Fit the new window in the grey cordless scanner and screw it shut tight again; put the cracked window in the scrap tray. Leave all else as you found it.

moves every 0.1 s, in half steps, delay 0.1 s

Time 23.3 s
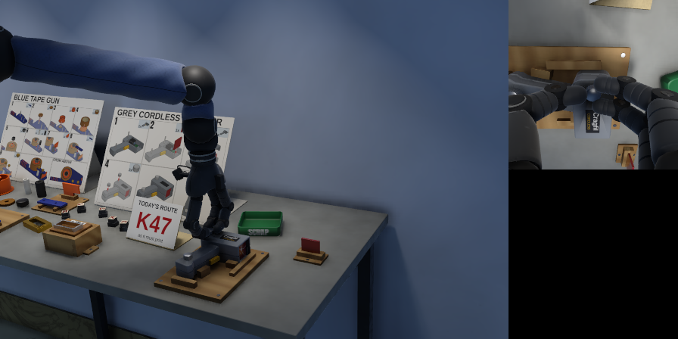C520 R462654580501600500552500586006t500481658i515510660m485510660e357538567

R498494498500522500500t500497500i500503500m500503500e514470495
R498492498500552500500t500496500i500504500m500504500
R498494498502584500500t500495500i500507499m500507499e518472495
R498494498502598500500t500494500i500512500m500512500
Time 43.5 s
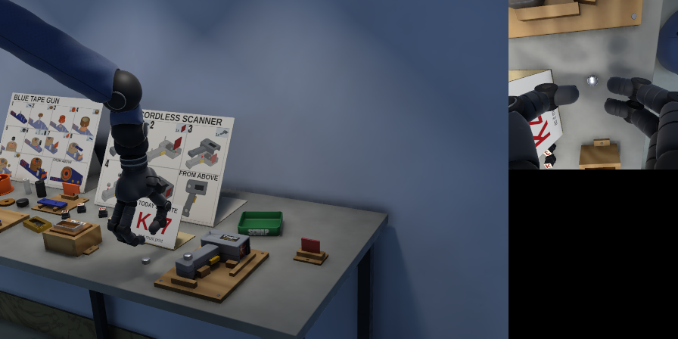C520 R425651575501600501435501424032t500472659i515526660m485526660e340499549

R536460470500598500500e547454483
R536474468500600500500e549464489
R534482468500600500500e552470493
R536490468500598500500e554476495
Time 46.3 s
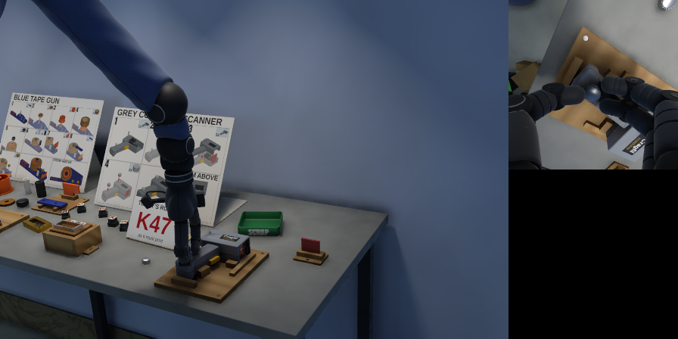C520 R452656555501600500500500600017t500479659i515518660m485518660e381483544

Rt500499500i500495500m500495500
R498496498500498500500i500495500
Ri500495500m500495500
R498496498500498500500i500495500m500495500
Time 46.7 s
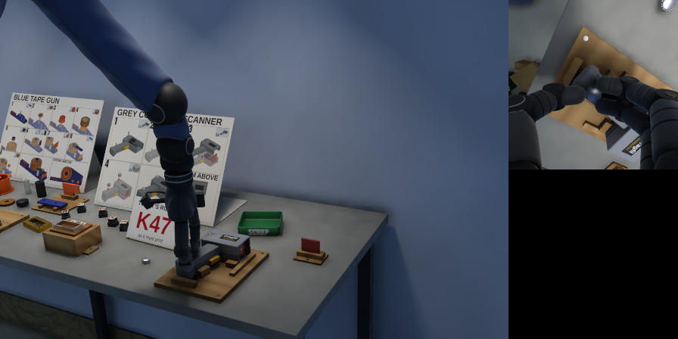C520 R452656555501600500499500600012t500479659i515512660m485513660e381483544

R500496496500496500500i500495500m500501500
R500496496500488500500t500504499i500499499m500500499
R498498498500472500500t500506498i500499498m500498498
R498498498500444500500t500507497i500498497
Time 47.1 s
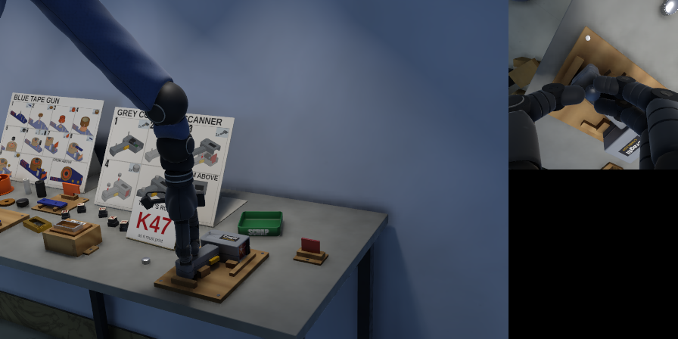C520 R452656555501600500492500600009t500479659i515509660m485512660e381483544

R500498498500418500500t500504498i500498498
R498498498500404500500t500504498i500497498m500497498e483528519
R498496498500398500500t500504498i500496498m500496498
R498496498500400500500t500506498i500495498m500495498
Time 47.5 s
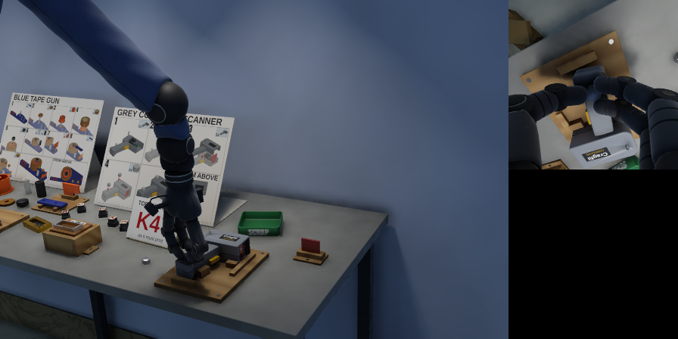C520 R451656555501600500437500577006t500482658i515510659m485511659e377487547

R500498496500402500500t500506497m500494497e485530521
R500498496500402500500
R500498498500402500500t500508497i500493497m500493497
R500498498500402500500e485530517
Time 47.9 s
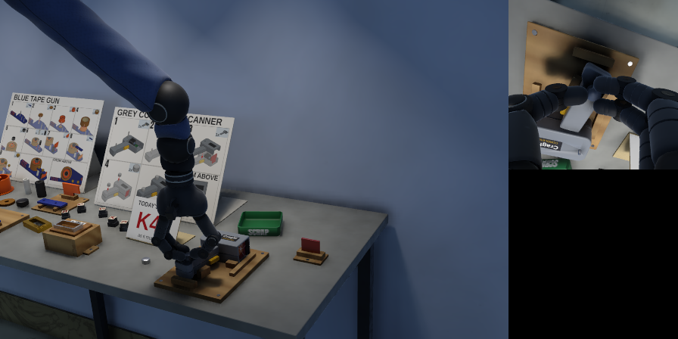C520 R452656555500600500401500515005t500482658i515509659m485511659e372492551

R498498498500402500500m500492497
R498498496500402500500m500492496
R498498496500402500500e487532517
R498500498500402500500
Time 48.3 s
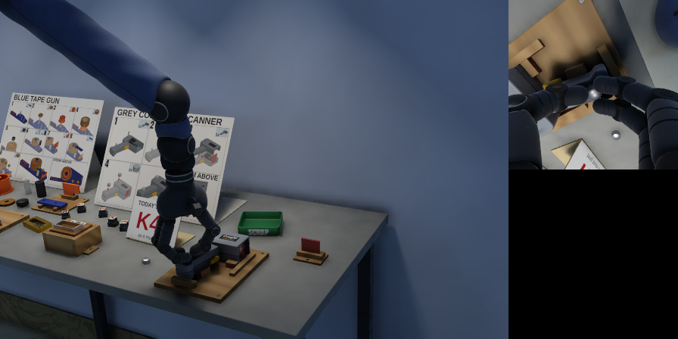C520 R452656555500600500416500446005t500482658i515509660m485510660e367498554

R500500498500402500500e491530517
R500500496500400500500
R500500496500400500500
R500498498500400500500e487534515
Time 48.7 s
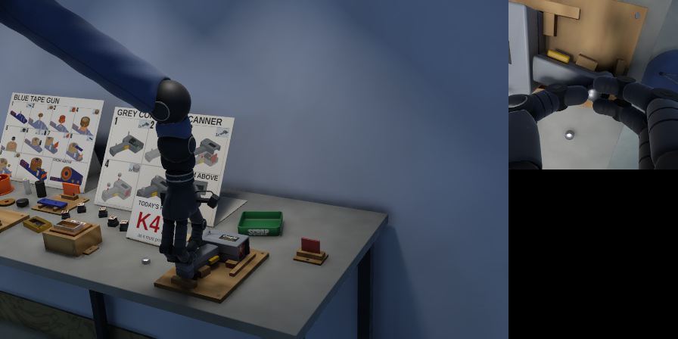C520 R452656554500600500473500404005t500482658i515509660m485510660e364503556

R498500498502402500500
R498500498502402500500e491530513
R500500498500402500500
R500500498500402500500
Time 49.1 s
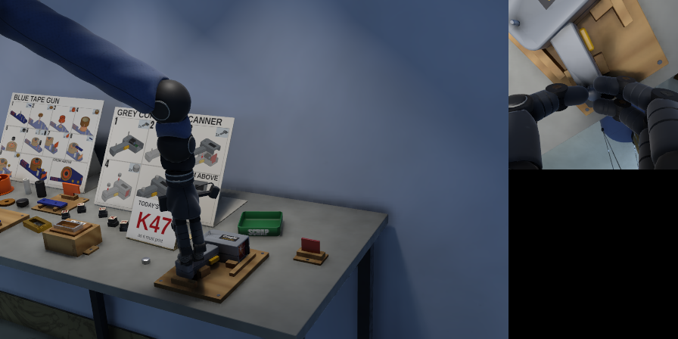C520 R451655555500600500544500410005t500483658i515509660m485510660e360509558

R500500498500402500500e491532513
R498500498500402500500
R500500498500402500500e493530510
R500500498500402500500
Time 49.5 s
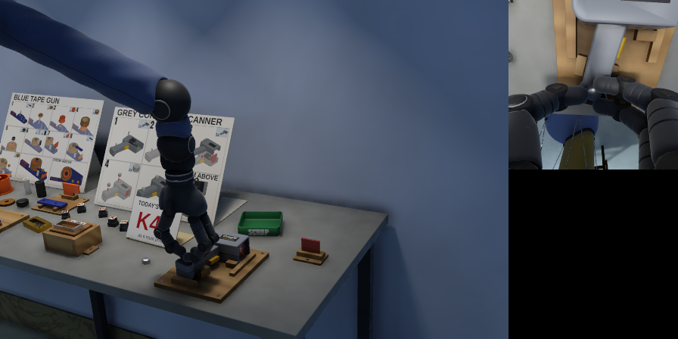C520 R452655555500600499592500461005t500483658i515509660m485510660e356515560

R500500498500402500500
R500500498500402500500e497530510
R500500498500404500500
R500500498500404500500
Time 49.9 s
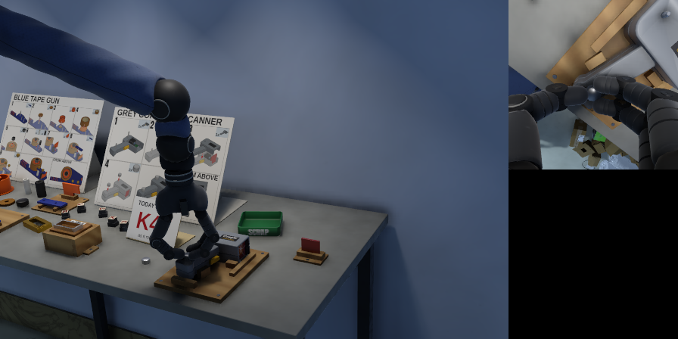C520 R452655555501600500595499531005t500482658i515509660m485510660e353521562

R500500498500402500500e497528508
R500500498500420500500
R500500498500458500500
hold
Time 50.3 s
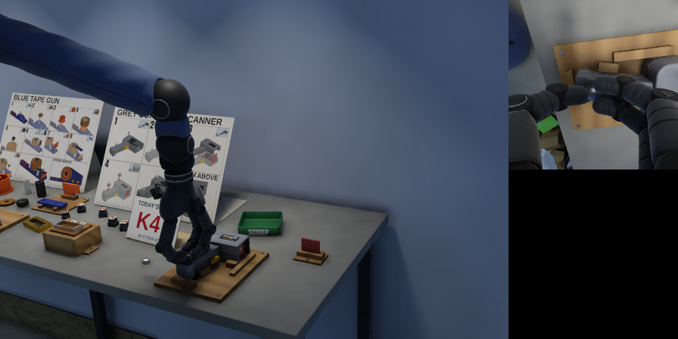C520 R452655555501600500559499581005t500482658i515509660m485510660e352525563

hold
R498498498t500506497i500495498m500494496
R498496498t500502499i500498499m500497498
R498494498500508500500t500499500i500501500m500501500
R500494498500520500500t500498500i500502500m500502500
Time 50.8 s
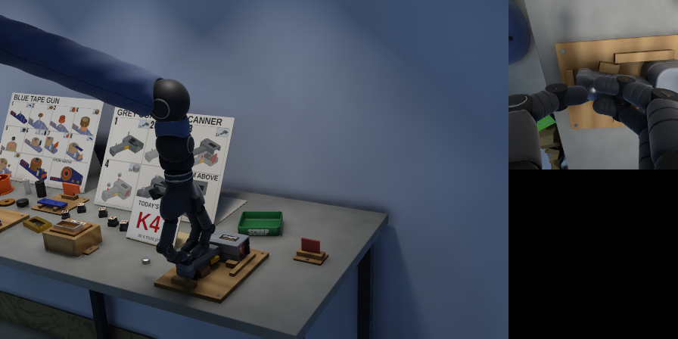C520 R451655555501600500558499581005t500482658i515509660m485510660e351526563

R500494498500552500500t500497500i500503500m500503500
R498494496500584500500t500496500i500504500m500504500e516480497
R498494496500598500500t500492500i500514500m500511500
R498496498502598500500t500495500i500512500
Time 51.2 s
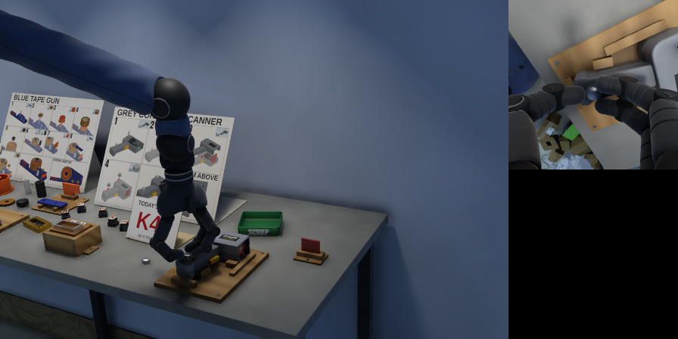C520 R451655555501600499588500548013t500478658i515513660m485514660e352523562

R498498498502598500500t500498500i500508500e518480495
R500496498502600500500t500501500m500503500
R498496498502600500500e518476493
R498496498500600500500
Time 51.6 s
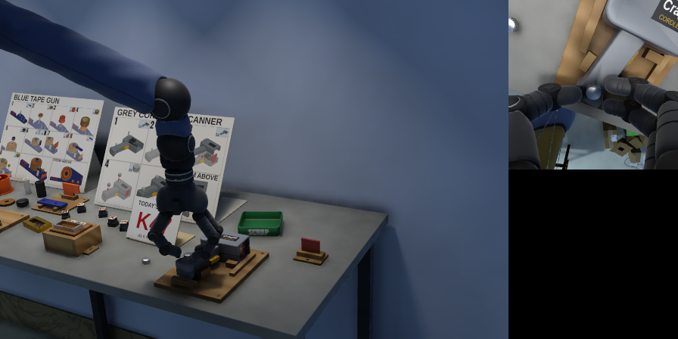C520 R452655555500600500597500477026t500475658i515523660m485523660e355517561

R498496498500602500500e516480495
R498496498500600500500
R498498498500600500500e518476493
R498496498500600498500
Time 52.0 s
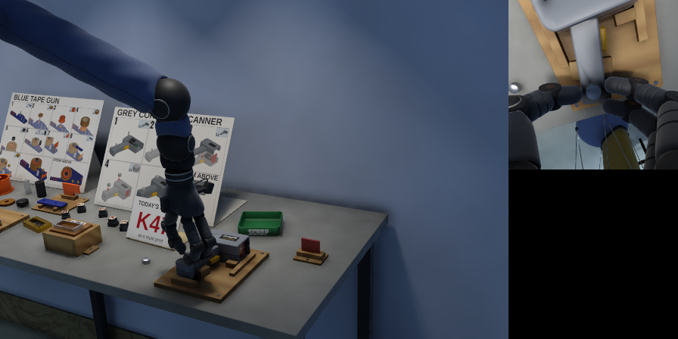C520 R451655555500600500556500417025t500475658i515523660m485523660e358512559

R498496498502596498500
R498496498502598500500e520478493
R498496498502600500500
R500496498500602500500e522478493
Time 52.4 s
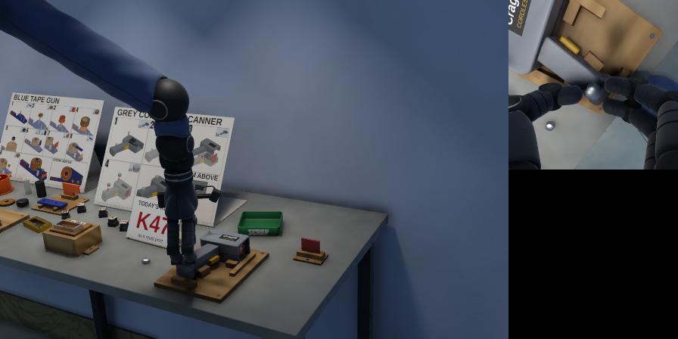C520 R451655555501600501487501401025t500475658i515523660m485523660e361506557

R500498496500602500500
R498498498502600500500e522480493
R498496498500600498500
R498496498500600500500e521478491
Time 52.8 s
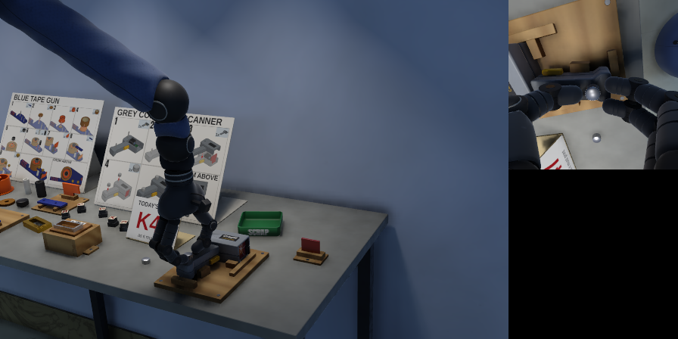C520 R452655555501600501423501436025t500475658i515523660m485523660e364501555

R498496498502600500500
R500496496502602500500e529476488
R498496498500602500500
R498496498500600500500
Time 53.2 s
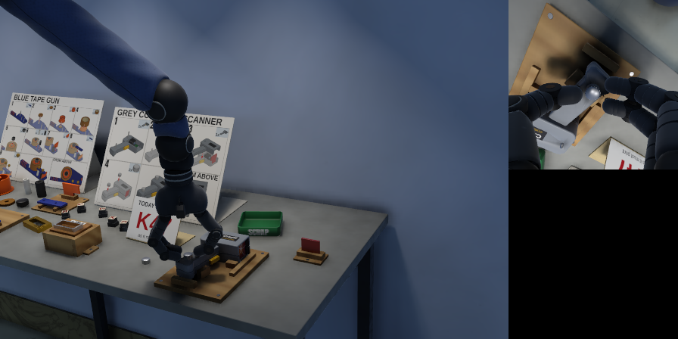C520 R452655554501600500400501505025t500475658i515523660m485523660e368495552

R498498500500600500500e527480490
R498498498502600500500
R500496498502602500500e533478488
R498496498500602500500
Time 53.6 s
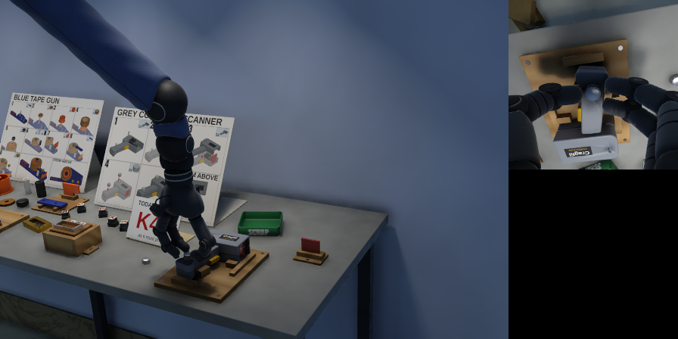C520 R452655554501600500430501572025t500475658i515523660m485523660e373489549

R498498498500600500500e533482488
R498500498500588500500
R498498498502566500500
R498500498502540500500
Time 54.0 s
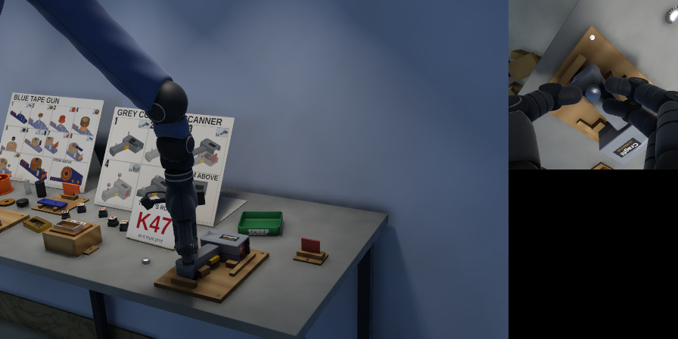C520 R452655555501600499491501600025t500475658i515523660m485523660e379484545

R498498498500518500500
hold
hold
hold
Rt500506500i500495500m500495500
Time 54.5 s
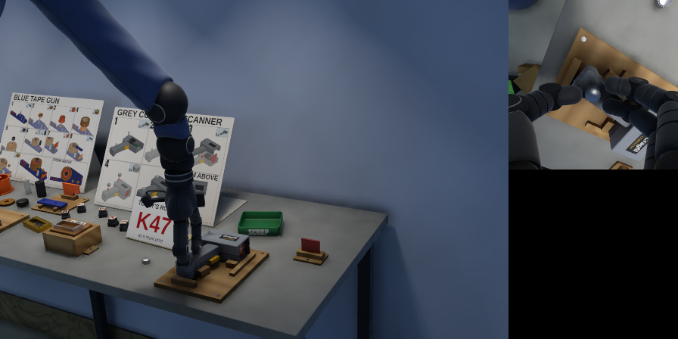C520 R451656555501600499504501600025t500475658i515523660m485523660e381484545

R500498498502498500500
Ri500495500m500495500
Rt500498500i500495500m500495500
Ri500495500m500495500
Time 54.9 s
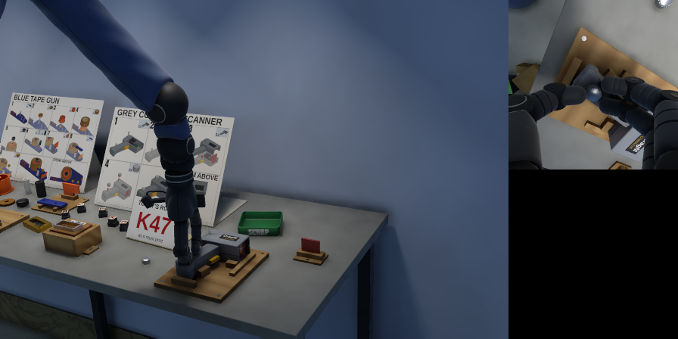C520 R452656555500600500503500600015t500480658i515518660m485518660e381484545

R498498496500498498500i500495500m500495500
Rt500499500i500495500m500495500
R498496498500498500500i500495500m500495500
Ri500495500m500500499
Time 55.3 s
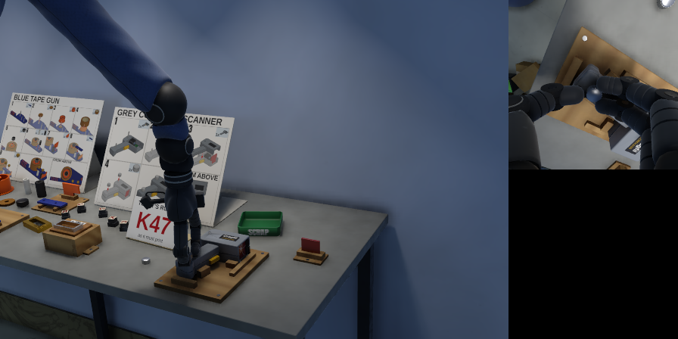C520 R452656555501600500502500600013t500477658i515513660m485513661e380484545

R500496498502496500500i500495500m500501500
R498496496502486500500t500503499i500499499m500499499
R498496496500472500500t500505499i500499498m500496499
R500498498500444500500t500506498e495518512
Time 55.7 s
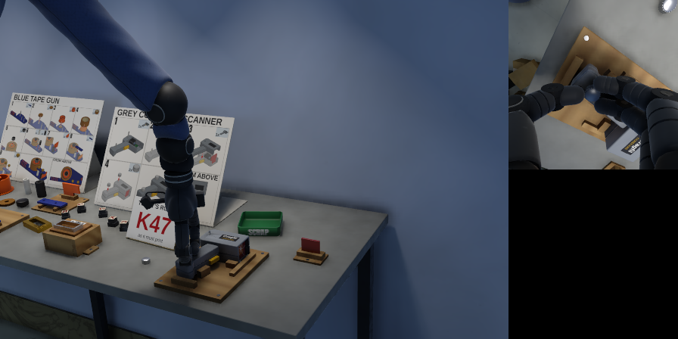C520 R452656555501600501494499600010t500479658i515509660m485512660e380484545

R500498498500416500500t500504499
R498498498500404500500i500498499m500497499
R498498498500402500500t500503498m500497498e483530521
R498498498500402500500t500504498i500497498
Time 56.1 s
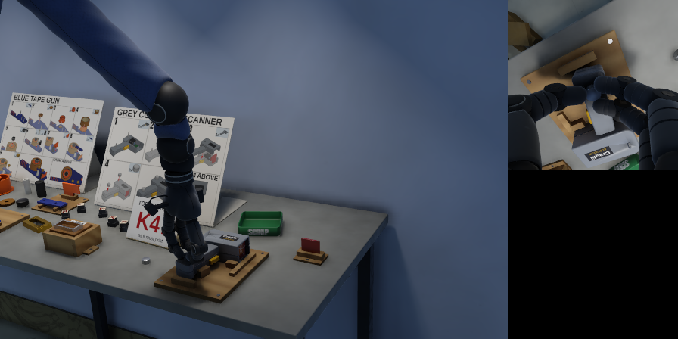C520 R452656555500600501439500579007t500481658i515510660m485510660e376488548

R500498498500402500500m500497498e483530521
R500498498500400498500t500505498i500495498m500495498e485530519
R500498498500402498500
R498498496500402500500
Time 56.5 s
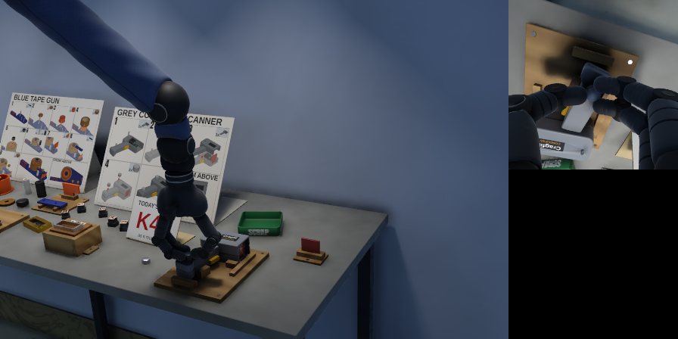C520 R452656555500600501402500518006t500481657i515510659m485510660e372493551

R498498496498402500500e487532517
R500498496498402500500
R500498498500402500500
R500498498500402500500e489532517
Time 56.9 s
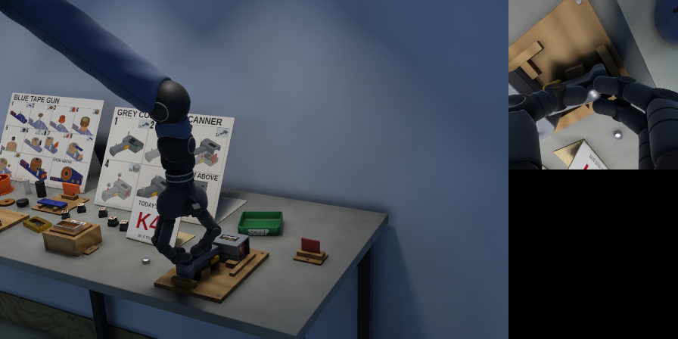C520 R452656555500600500414500449006t500481657i515509660m485510660e367498554

R498498498500400500500
R498498498500402500500
R500498498500402500500e489532515
R500498498500402500500
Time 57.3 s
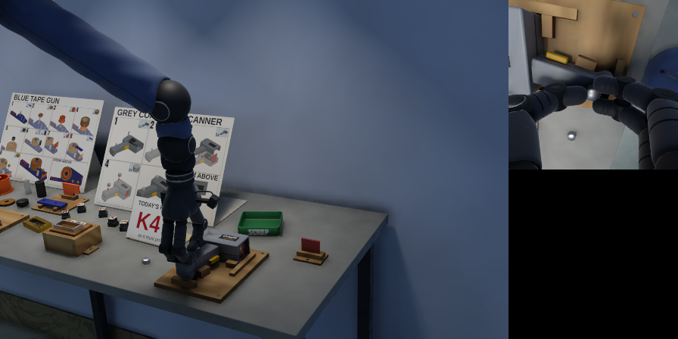C520 R452656555500600500469500405006t500481658i515509660m485510660e363504557

R500498498500402500500
R498498498500402500500e489532513
R498498498502402500500
R500498498502402500500e491532513
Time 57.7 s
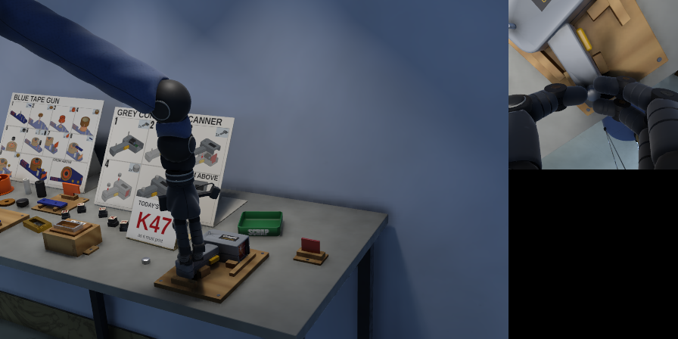C520 R451656555500600499540499408006t500481658i515509660m485510660e359510559

R500498498500402500500e491534513
R500500498500402500500e491532513
R500500498500402500500
R500498496500402500500e493528510
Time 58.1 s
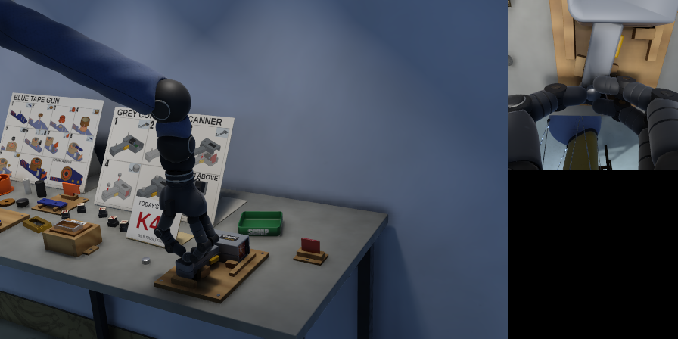C520 R452656555500600500591499458006t500481658i515509660m485510660e356516561

R498498496500402500500
R498500498500402500500e495528508
R498500498500402500500
R498498498500402500500
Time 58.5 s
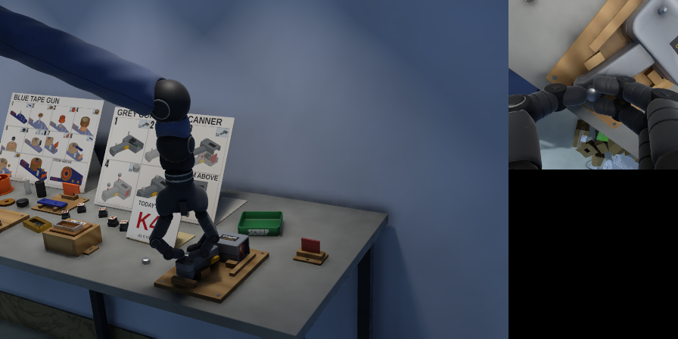C520 R452656555501600500596499528006t500481658i515509660m485510660e353521562

R500498498500402500500e497526508
R500500498500414500500
R500500496500450500500
hold
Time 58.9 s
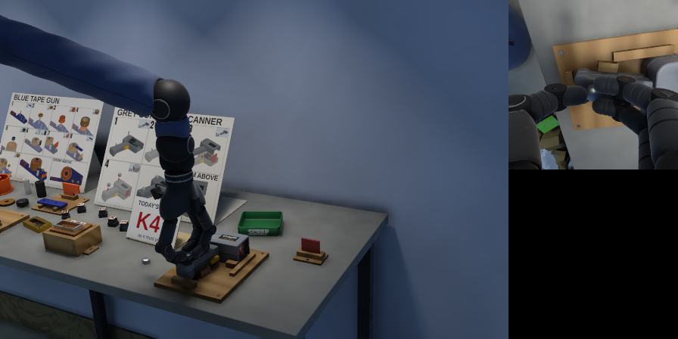C520 R452656555501600500559499581006t500481658i515509659m485510660e351526563

hold
R498498498t500504499i500497499
R498496498500504500500t500502499i500498499m500498499
R498496498500510500500t500499500i500501500m500501500
R498494498502520500500t500498500i500502500m500502500
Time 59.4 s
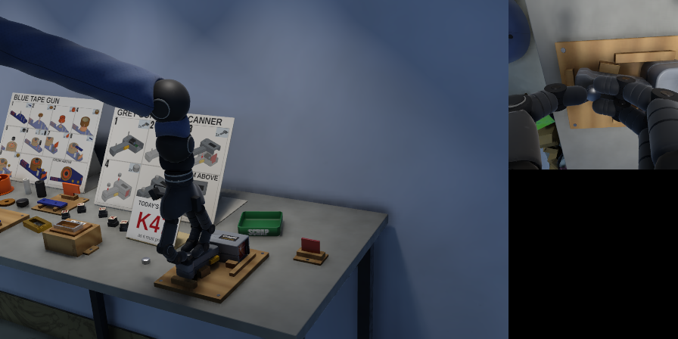C520 R452655555501600500557500582006t500481658i515509660m485510660e351526563

R498494498502550500500t500497500i500503500m500503500
R500494498502580500500t500496500i500504500m500504500e514480497
R500494498502596500500t500493500i500513500m500512500
R498494496502596500500t500496500i500511500
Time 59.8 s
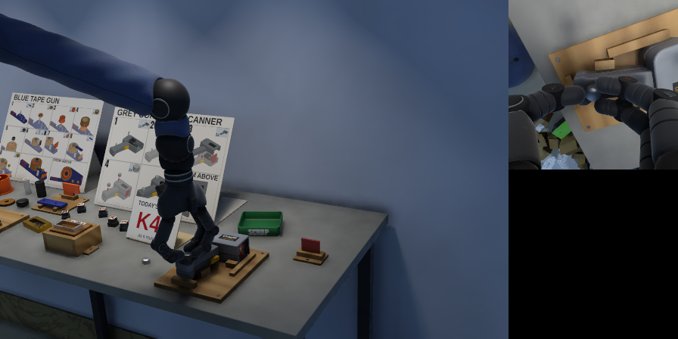C520 R452655555501600500582499557012t500478658i515512660m485513660e352524563

R496498496500596500500t500499500m500508500e512480495
R498498498500598500500
R500496498502596500500t500501501
R500496498502596498500t500501501e512478493
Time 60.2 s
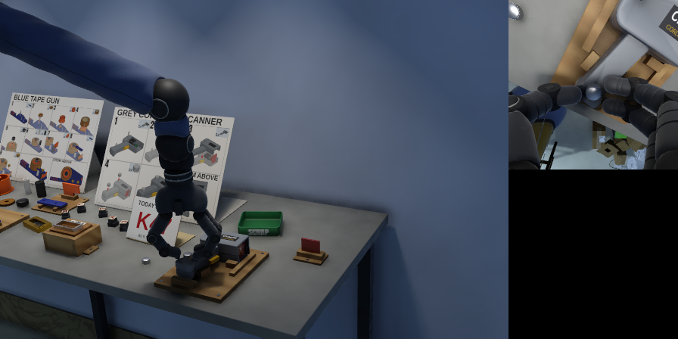C520 R451655555501600500599499490026t500475658i515523660m485523660e354518561

R498496498502596500500
R498496498502598500500
R498496498500596500500
R498496498500596500500e516480495
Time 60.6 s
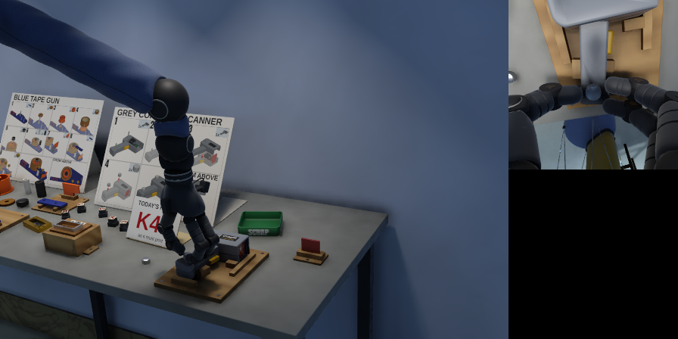C520 R452655555501600501568500427025t500475659i515523660m485523660e356513559

R498496498502596500500
R498496498502596498500e517476491
R498498496500596498500
R498496498500598500500
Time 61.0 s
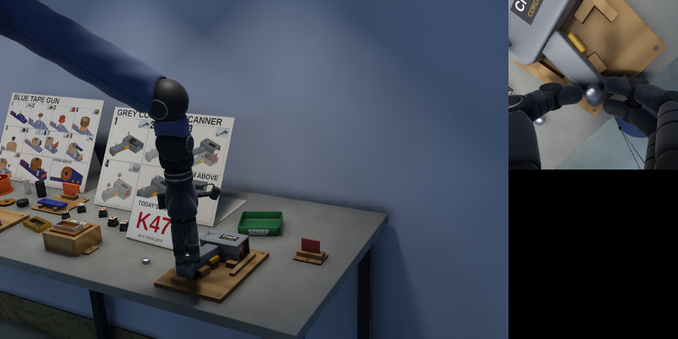C520 R452655555502600500505500400025t500476659i515523660m485523660e359507558

R500496498502600500500
R500496498502602500500e525476490
R498498498502602500500
R498496498500602500500e525476490
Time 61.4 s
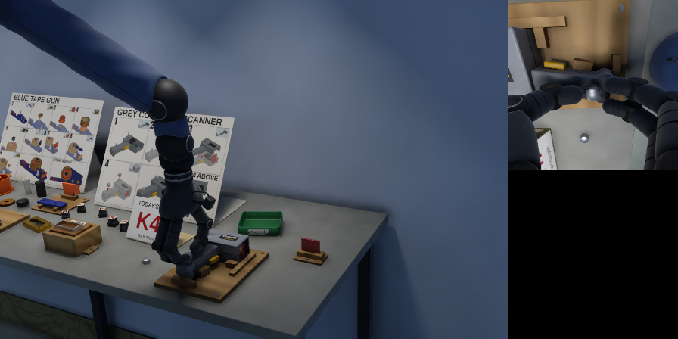C520 R452655555501600500436501423025t500476659i515523660m485523660e363502555

R498496498500600500500
R498496498502600500500
R500498498502602500500e529478490
R498496498500602500500
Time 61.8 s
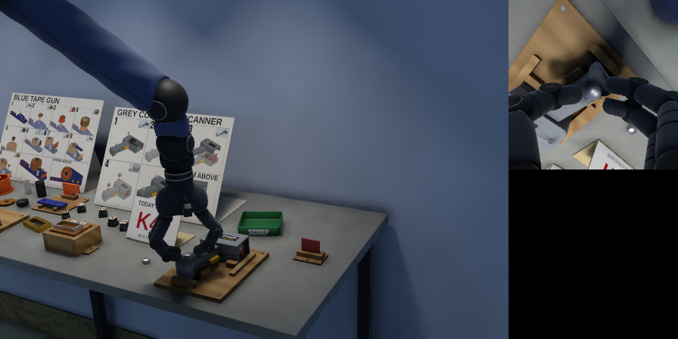C520 R452655555501600500401501486025t500476659i515523660m485523660e367497553

R498496498500602500500e529476488
R498496498502600500500
R498496498502602500500
R498496498500600500500e531480488
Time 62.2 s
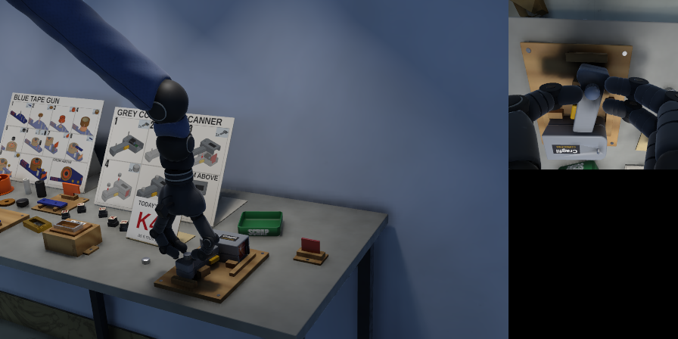C520 R452655555501600500418501558025t500476659i515523660m485523660e373490549

R498498498500600500500
R500498496502598500500
R498500498502580498500
R498500498500554498500e522494495
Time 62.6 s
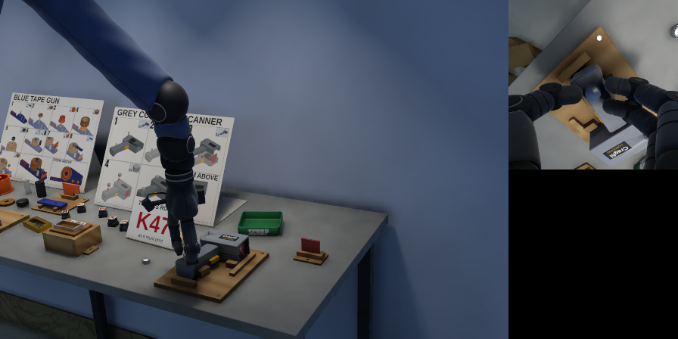C520 R452655555500600500478500598025t500476659i515523660m485523660e378485546

R498500498500528500500
hold
hold
hold
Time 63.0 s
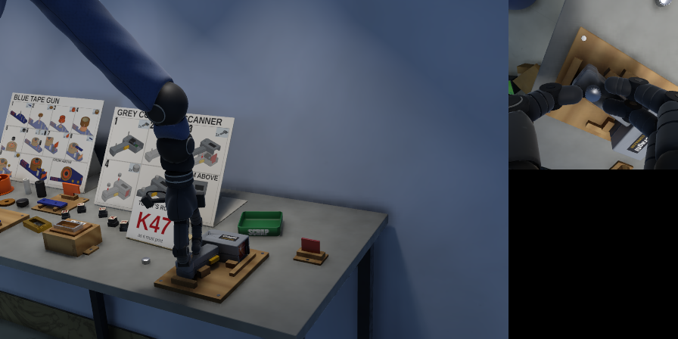C520 R452656554501600500504500600025t500476659i515523660m485523660e381484545

hold
R498496498t500503500i500497500m500496500
Rt500505500i500495500m500495500
R498496498500498500500m500495500
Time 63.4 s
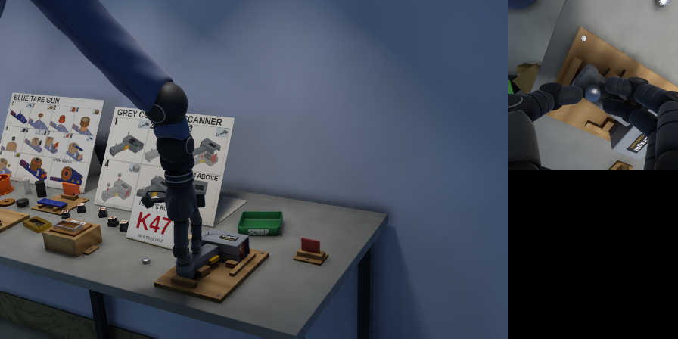C520 R452656555501600500504500600024t500476659i515523660m485523660e381484545

Rt500504500i500495500m500495500
Rt500498500i500495500m500495500
R498498498500498500500i500495500m500495500
Ri500495500m500495500
